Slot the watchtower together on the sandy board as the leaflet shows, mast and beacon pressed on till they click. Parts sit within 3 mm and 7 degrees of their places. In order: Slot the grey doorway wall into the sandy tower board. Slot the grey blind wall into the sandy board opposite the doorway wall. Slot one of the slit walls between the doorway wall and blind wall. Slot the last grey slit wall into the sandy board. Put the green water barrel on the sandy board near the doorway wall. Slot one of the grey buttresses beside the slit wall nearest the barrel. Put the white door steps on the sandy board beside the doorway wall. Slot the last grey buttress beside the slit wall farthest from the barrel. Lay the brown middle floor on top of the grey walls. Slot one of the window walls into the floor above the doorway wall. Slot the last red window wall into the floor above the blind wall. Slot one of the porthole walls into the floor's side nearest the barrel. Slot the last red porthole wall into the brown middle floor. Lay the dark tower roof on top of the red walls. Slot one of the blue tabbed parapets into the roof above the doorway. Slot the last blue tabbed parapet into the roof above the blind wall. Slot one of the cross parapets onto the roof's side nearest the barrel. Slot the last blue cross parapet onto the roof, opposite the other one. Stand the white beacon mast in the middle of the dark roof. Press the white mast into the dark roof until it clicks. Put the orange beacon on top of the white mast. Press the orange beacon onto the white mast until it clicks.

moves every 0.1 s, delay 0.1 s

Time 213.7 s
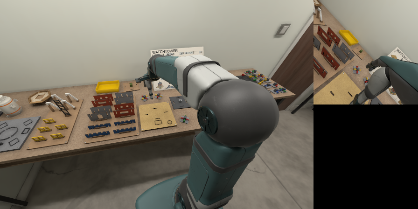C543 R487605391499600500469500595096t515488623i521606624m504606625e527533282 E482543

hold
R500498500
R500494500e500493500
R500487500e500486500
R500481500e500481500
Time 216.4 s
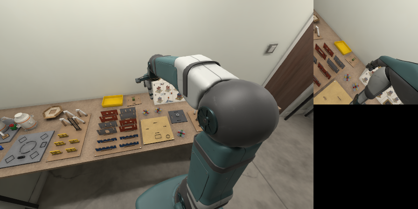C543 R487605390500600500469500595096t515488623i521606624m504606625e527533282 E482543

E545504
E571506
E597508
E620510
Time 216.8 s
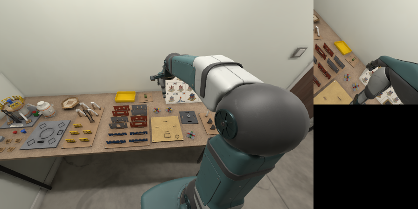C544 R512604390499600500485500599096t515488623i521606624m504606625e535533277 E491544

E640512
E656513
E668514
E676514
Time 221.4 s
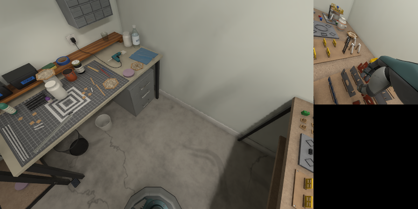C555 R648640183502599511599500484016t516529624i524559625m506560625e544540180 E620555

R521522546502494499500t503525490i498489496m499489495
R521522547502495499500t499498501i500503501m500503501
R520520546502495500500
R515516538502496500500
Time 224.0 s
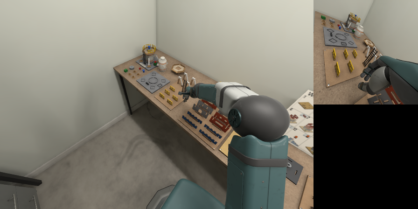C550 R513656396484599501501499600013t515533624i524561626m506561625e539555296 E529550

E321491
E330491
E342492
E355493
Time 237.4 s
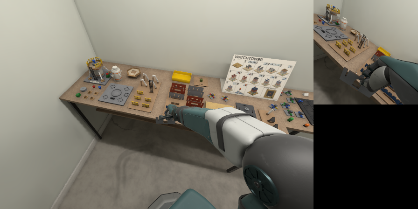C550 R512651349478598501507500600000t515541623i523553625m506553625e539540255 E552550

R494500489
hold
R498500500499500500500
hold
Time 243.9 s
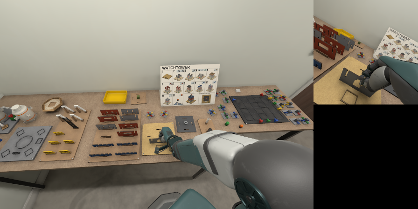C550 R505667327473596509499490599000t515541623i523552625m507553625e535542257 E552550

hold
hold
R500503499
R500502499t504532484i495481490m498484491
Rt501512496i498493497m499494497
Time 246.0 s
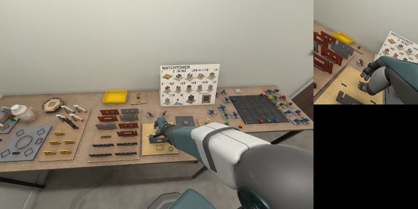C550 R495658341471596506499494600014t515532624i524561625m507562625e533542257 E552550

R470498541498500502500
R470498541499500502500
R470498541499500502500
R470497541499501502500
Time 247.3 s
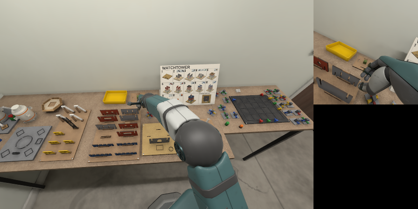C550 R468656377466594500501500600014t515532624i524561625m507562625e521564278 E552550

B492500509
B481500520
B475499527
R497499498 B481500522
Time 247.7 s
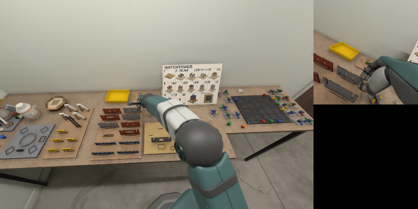C550 R468656377466594500501500600014t515532624i524561625m507562625e518564277 E552550

R501500500
hold
hold
R498499499500500500500
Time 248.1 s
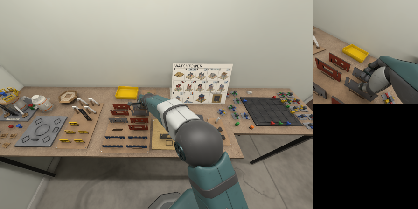C550 R468657377466594500501500600014t515532624i524561625m507562625e520564278 E552550

hold
hold
hold
hold
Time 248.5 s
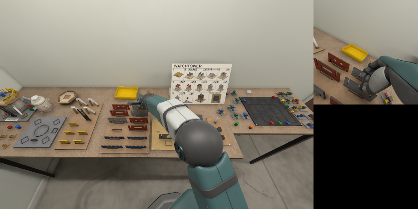C550 R468656377466594500501500600014t515532624i524561625m507562625e521564278 E552550

R500502499
R500504500
R500505500
R500505500
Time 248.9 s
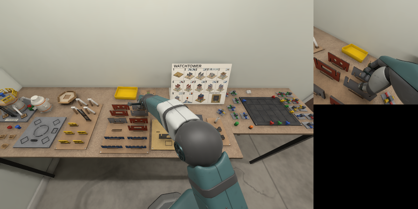C550 R468657377466594500501500600014t515532624i524561625m507562625e520565278 E552550

R500504499
hold
hold
hold
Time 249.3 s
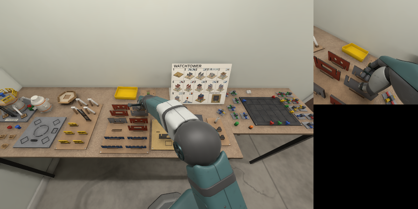C550 R468659377466594500501500600014t515532624i524561625m507562625e520565279 E552550

R500507500
R500514499
R500517499
R500516499
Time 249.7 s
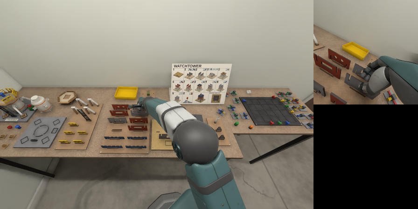C550 R468664376466594500501500600014t515532624i524561625m507562625e520567280 E552550

R500515500
R500512500
R501506500
hold
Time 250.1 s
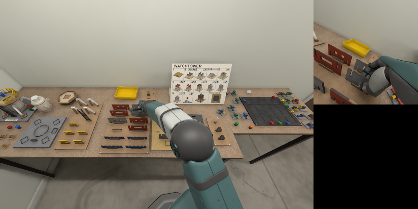C550 R468669376466594500501500600014t515532624i524561625m507562625e519570281 E552550

hold
R500500500t500504500i500496500m500495500
hold
Ri500496500
Rt500503500i500495500m500495500
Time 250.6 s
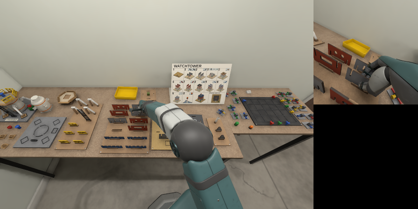C550 R468669376466594500501500600007t515535624i524558625m507558625e519570282 E552550

Rt500503500m500495500
Ri500495500m500495500
Rt500499500m500499500
Rt502516494i498492497m499492496
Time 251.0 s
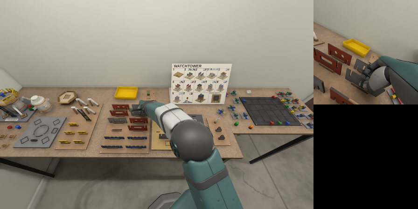C550 R468669376466594500501500600002t515537624i524554626m507554626e519570282 E552550

Rt505534483i496485492m498485490
Rt507544472i495480488m497479486
Rt507542473
Rt507542473i495479488m497479486
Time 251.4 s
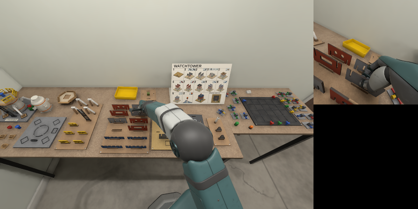C550 R468669376466594500501500600000t515540623i523552625m507552625e519570282 E552550

Rt507541474i495479489
hold
hold
R500491499
R500482498
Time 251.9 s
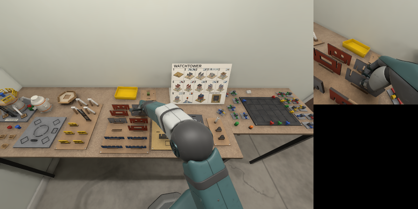C550 R468669376466594500501500600000t515540623i524552625m507553625e519570282 E552550

R500473496
R501468492
R505468481498500500500
R509471469497499499500
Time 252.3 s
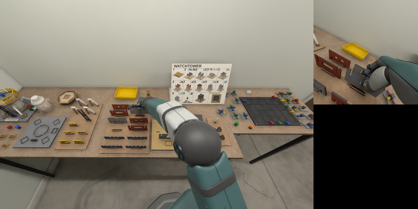C550 R469657374466594500501500600000t515540623i524552625m507552625e522560275 E552550

R511476461497499498500
R512483458496499498500
R512489456496499498500
R512493457496499499500
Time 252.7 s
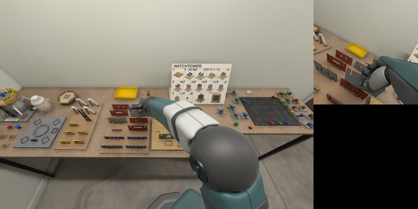C550 R473648359467594496500504600000t515540623i524552625m507552625e525550266 E552550

R509496466497499499500
R506498477497499499500
R503499489
hold
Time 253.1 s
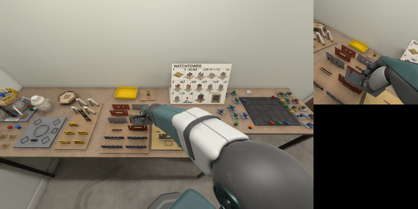C550 R478646345469595492499508600000t515540623i524552625m507552625e529543256 E552550

hold
R499500500
hold
hold
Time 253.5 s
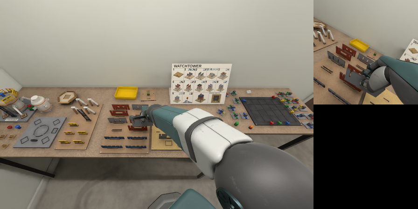C550 R478646344469595491498509600000t515540623i524552625m507552625e529543256 E552550

B504500499
B516500496
B532500490
B545499482
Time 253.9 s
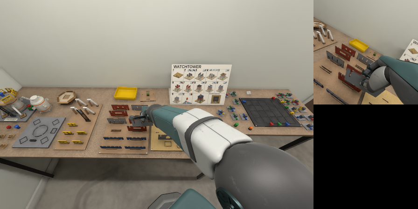C550 R478646344470595491498509600000t515540623i524552625m507552625e530543256 E552550

B551498478
B550498481
B542499486
B529499491
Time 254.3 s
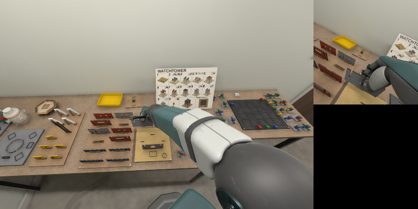C550 R477646344469595491498509600000t515540623i524552625m507552625e528543255 E552550

B513499494
hold
hold
hold
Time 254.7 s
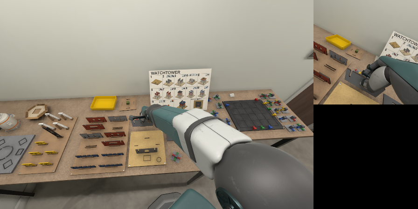C550 R478646344469595491498509600000t515540623i524552625m507552625e529543256 E552550

hold
R501500500
hold
hold
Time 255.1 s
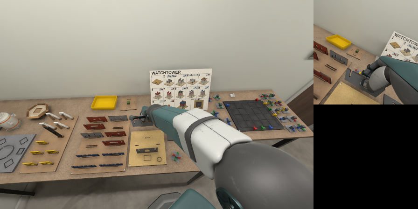C550 R478646344469595491498509600000t515540623i524552625m507552625e529543256 E552550

hold
R504508494502500501500 B500500500
R508517487504499501500
R511526481506499502500
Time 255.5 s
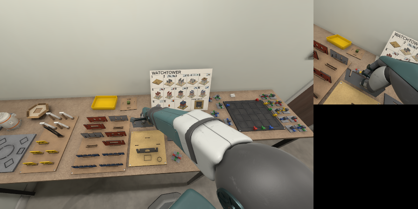C550 R479650341469595493498506600000t515540623i524552625m507552625e529542255 E552550

R513532479506499502500
R510531484505499501500
R505527491
R502520496
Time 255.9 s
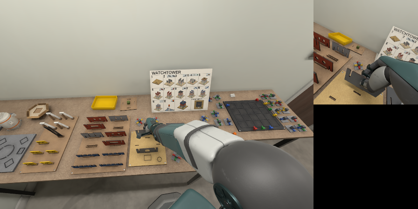C550 R483661335467594500497499600000t515540623i524552625m507552625e529543257 E552550

R501512499
R500505500
R500501500
R500500500
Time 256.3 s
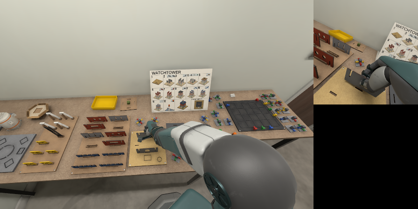C550 R483666335467594500497499600000t515540623i524552625m507552625e527546260 E552550

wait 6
R501501500501500501500
R501503500
R501503500
R501503500
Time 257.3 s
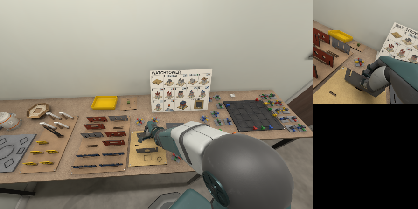C550 R483667335466594501497498600000t515540623i524552625m507552625e527546261 E552550

R500503500
R500503499500500500500
R500503499
R501504500
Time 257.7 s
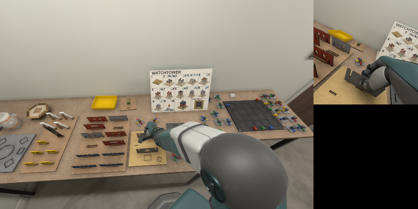C550 R483668335466594501497498600000t515540623i524552625m507552625e527547261 E552550

hold
R500501500
hold
hold
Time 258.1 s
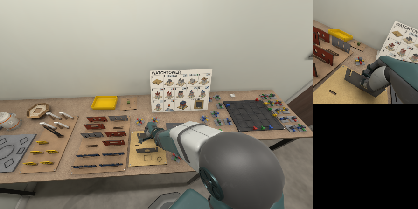C550 R483669335466594501497498600000t515540623i524552625m507552625e526547262 E552550

R500502500
R500503500
R500505500
R500505500
R500504499
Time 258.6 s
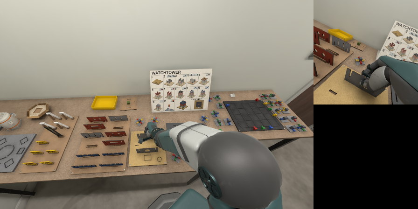C550 R483670335466594501497498600000t515540623i524552625m507552624e526548263 E552550

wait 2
R499503500
R499502500t504532483i495484492m498484491
Rt501512496i498494498m499494497
Rt500499500i500501500m500501500
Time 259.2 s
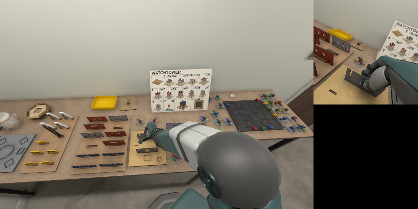C550 R483670335466594501497498600000t515540623i525552625m506553625e526548263 E552550

Rt500497500i500503500m501503500
R500502500t500496500i500505500m501505500
Rt500494500i500507500m500508500
Ri499507500
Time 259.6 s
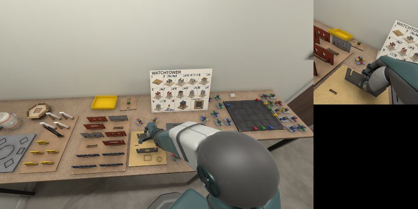C550 R483670335466594501497498600005t515536623i525556625m507557625e526548263 E552550

Ri499504500m499503500
Rt500499501
hold
hold
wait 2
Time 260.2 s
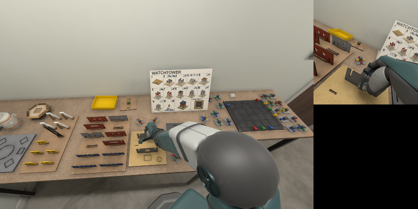C550 R483670335466594501497498600014t515532624i524561625m506561625e526548263 E552550

R500486499
R499472500
R496468500500500501500
R491473503500500502500
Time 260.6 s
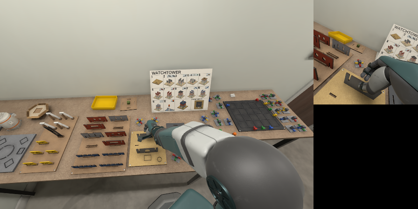C550 R483661335466594501497498600014t515532624i524561625m506561625e528544257 E552550

R478485509500501504500
R464496513501501507500
R455501516501501509500
R451502517501502510500
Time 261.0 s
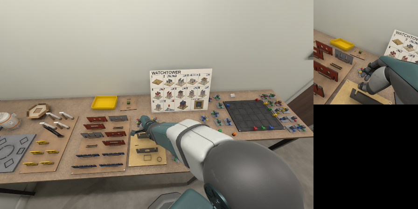C550 R471657339459591502498497600014t515532624i524561625m506561625e526545257 E552550

R450502517500502511500
R449501517500502511500
R449500518500502511500
R450499518500503511500
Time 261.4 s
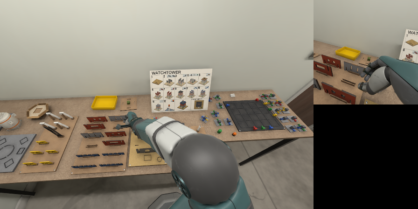C550 R447657348444583503502498600014t515532624i524561625m506561625e514555265 E552550

R450498517499503511500
R453498516499502511500
R464499513500502509500
R475499509500501506500
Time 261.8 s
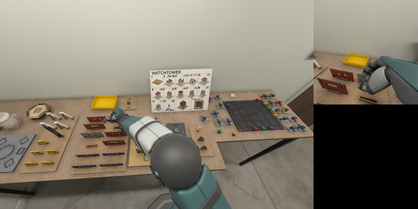C550 R428656354434575504505500600014t515532624i524561625m506561625e507563269 E552550

R488499505500501503500
hold
hold
hold
hold
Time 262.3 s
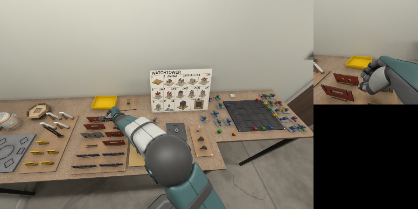C550 R423656356431572504506500600014t515532624i524561625m506561625e504567270 E552550

B499500501
B495500511
B487500527
R497500498 B481499541
B480499542
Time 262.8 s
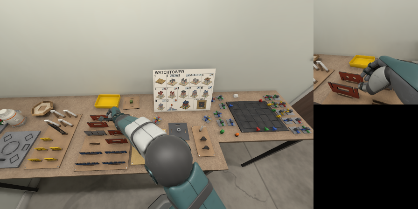C550 R423656356431572504506500600014t515532624i524561625m506561625e503567270 E552550

R500499500500500500500 B486500530
B495500511
R503499502
R502500501
